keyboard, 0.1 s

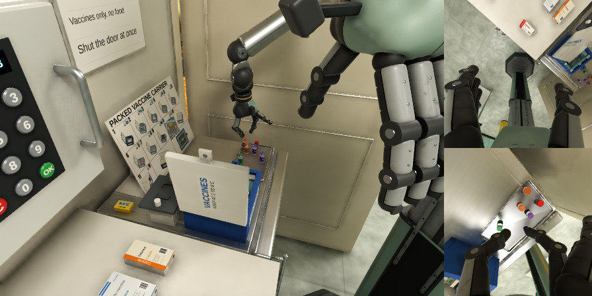R 101 536 893, 13 99 7, 85 -15 51, 24, tips 0 -22 145, 23 102 129, 0 20 147, -23 101 131. L 128 139 220, 0 100 0, -31 0 95, 126, tips 0 76 145, 23 -74 147, 0 -74 147, -23 -74 147. Base. Camera 665, 0 57 82, 100 -1 0

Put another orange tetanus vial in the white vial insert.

R> d2 f14 w10
